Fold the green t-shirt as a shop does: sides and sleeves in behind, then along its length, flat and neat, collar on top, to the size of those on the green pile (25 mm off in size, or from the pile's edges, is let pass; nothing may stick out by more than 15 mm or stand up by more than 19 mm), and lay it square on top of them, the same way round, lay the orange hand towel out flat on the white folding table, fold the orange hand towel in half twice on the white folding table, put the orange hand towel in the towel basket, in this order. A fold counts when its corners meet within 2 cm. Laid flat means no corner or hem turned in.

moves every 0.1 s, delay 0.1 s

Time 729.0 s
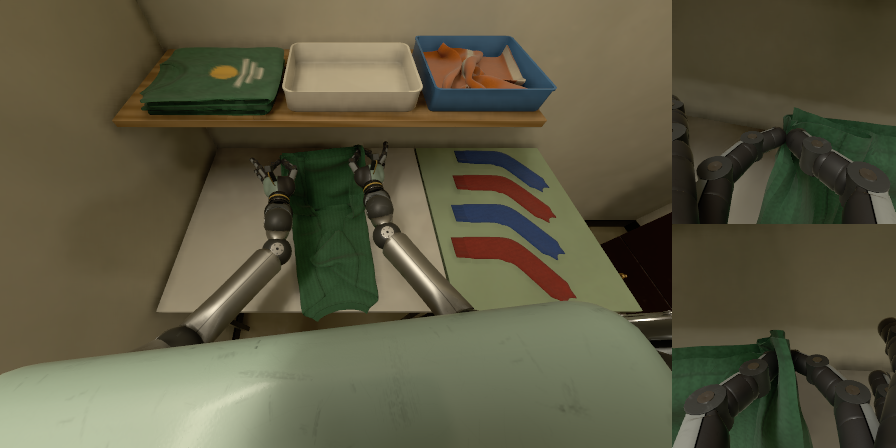C559 R521634399485504599599498515000t500490646i523578645m500508648r477577645e571633262 L455635388489505599599493512000t500511644i523416643m500494646r477414642e422630253 E494559

R504499486 L504499486 B513502500
R503499485 L503499485e497502493 B514502500
R504499485e507501491 L504499485e497502493 B515503499
R504500485e508500490 L504500485e499502491 B515503499
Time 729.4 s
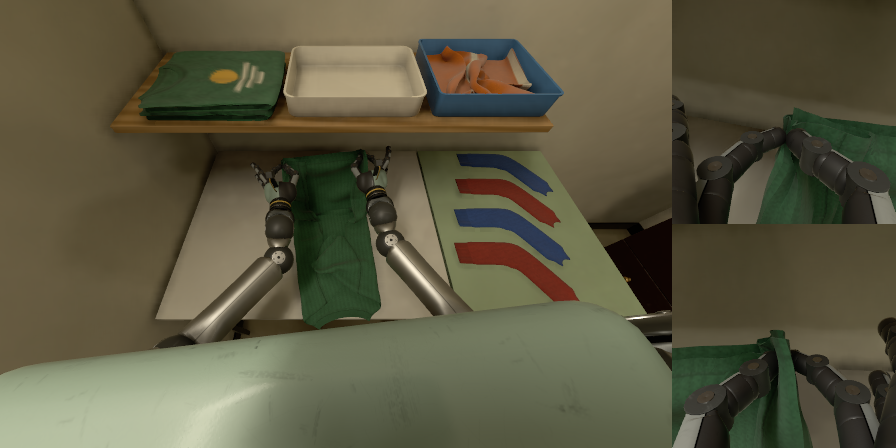C559 R523634392485504599599498515000t500490646i523578645m500508648r477577645e574633257 L456634382489506599599493512000t500511644i523416643m500494646r477414642e420631249 E494559

R504499484e507500489 L504499484e500502490 B516502500
R504499483e506500488 L504499483e499502490 B516502500
R505499483e506500488 L505499483 B516503500
R505500483e506499488 L505499483 B516503500
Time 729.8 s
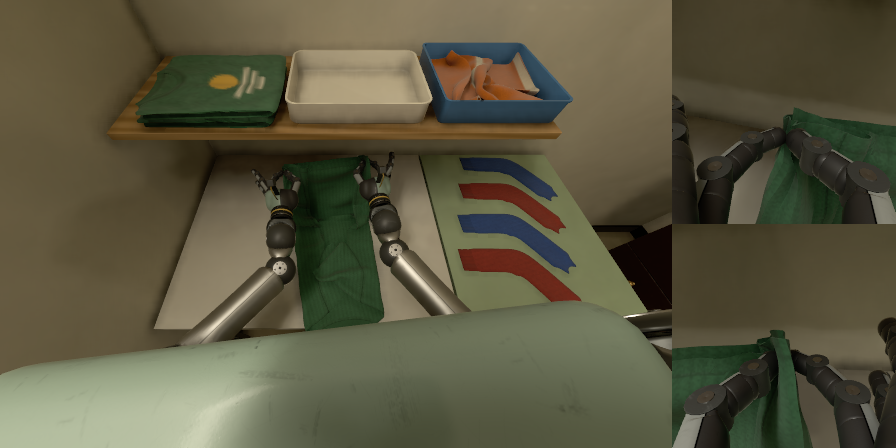C559 R524634385485504599599498515000t500490646i523578645m500508648r477577645e577633251 L458634375489506599599493512000t500511644i523416643m500494646r477414642e420632244 E494559

R504499483e507499488 L504499482 B517503500
R504499483e507499488 L504499483 B517503500
R505500483e506499487 L505500483 B517503500
R505499483e506498487 L505499483 B517503500
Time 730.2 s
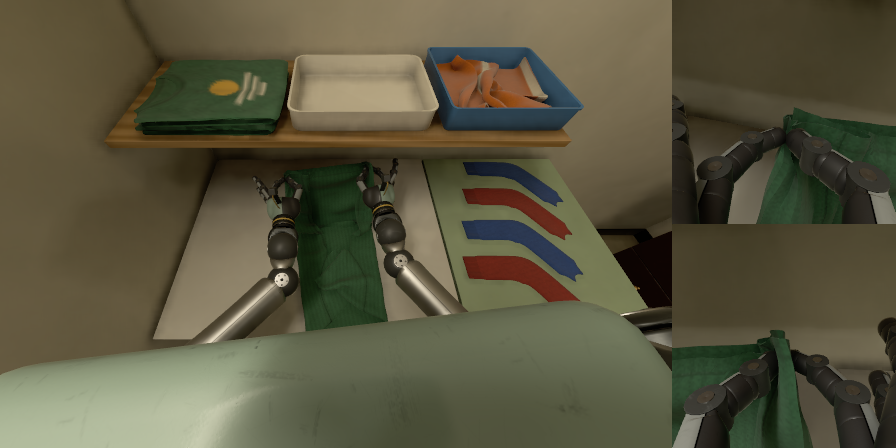C559 R526634379485504599599498515000t500490646i523578645m500508648r477577645e580633246 L460634369489506599599493512000t500511644i523416643m500494646r477414642e420633240 E494559

R504499483e506498488 L504499483 B517502500
R504499483e506498488 L504499483 B517502500
R505499483e506498488 L505500483 B516503500
R505499484e506497488 L504499484 B515503499
